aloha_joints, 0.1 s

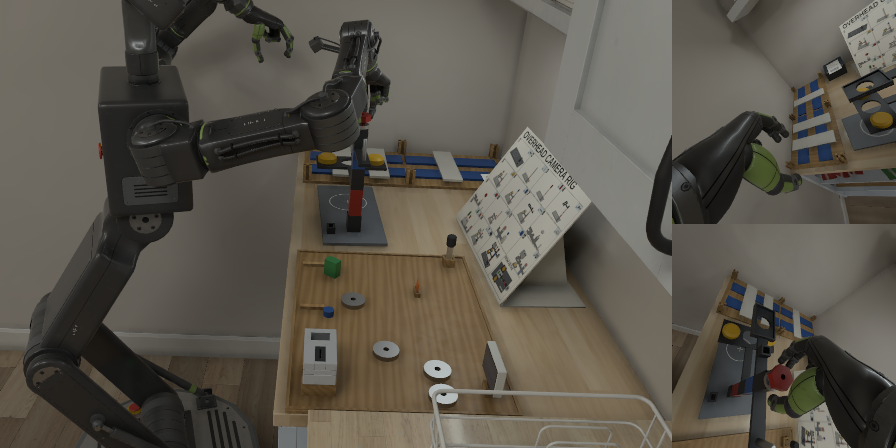R joints 107 23 -80 87 94 -73 14, 507 7 1191, 1 -5 -100, 61 79 -3, 49, tips 15 14 124, 24 79 126, 6 79 125, -10 41 64, -22 39 59. L joints 109 86 -60 123 87 -95 38, 373 378 1247, 17 2 -99, -98 -8 -17, 60, tips 15 -10 124, 24 -84 126, 6 -85 126, -10 -40 66, -21 -39 59. Torso joints 452. Base. Camera 5 -1378 1667, 28 84 -46, 96 -28 5
[1.898, 1.508, -1.047, 2.140, 1.512, -1.651, 0.672, 0.62, 0.015, -0.010, 0.124, 0.024, -0.084, 0.126, 0.006, -0.085, 0.126, -0.010, -0.040, 0.066, -0.021, -0.039, 0.059, 1.863, 0.406, -1.396, 1.518, 1.645, -1.280, 0.251, 0.51, 0.015, 0.014, 0.124, 0.024, 0.079, 0.126, 0.006, 0.079, 0.125, -0.010, 0.041, 0.064, -0.022, 0.039, 0.059, 0.452, 0.000, 0.000, 0.000]

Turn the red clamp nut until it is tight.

[1.899, 1.506, -1.046, 2.139, 1.513, -1.654, 0.672, 0.62, 0.015, -0.010, 0.124, 0.024, -0.085, 0.126, 0.006, -0.085, 0.126, -0.010, -0.040, 0.066, -0.021, -0.039, 0.059, 1.775, 0.355, -1.284, 1.321, 1.862, -1.379, -0.338, 0.51, 0.015, 0.014, 0.124, 0.023, 0.079, 0.126, 0.006, 0.079, 0.126, -0.010, 0.041, 0.065, -0.022, 0.039, 0.058, 0.451, 0.000, 0.000, 0.000]
